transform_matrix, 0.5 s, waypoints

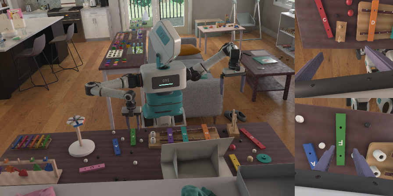R 314 -273 823, 1 1 -100, 20 98 1, 56. L 374 399 1050, 0 0 -100, 0 -100 0, 128. Base. Camera 1867 -320 1830, -89 9 -45, 14 99 -7
right matrix: -0.980 0.198 0.007 0.314 0.198 0.980 0.005 -0.273 -0.006 0.007 -1.000 0.823; gripper: 0.056
left matrix: 1.000 0.000 0.000 0.374 0.000 -1.000 -0.002 0.399 0.000 0.002 -1.000 1.050; gripper: 0.128
base: 0.000 0.000 0.000

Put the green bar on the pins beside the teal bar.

right matrix: -0.997 0.079 0.004 0.305 0.079 0.997 0.003 -0.285 -0.004 0.003 -1.000 0.790
left matrix: 1.000 0.000 0.000 0.375 0.000 -1.000 0.000 0.399 0.000 0.000 -1.000 1.049
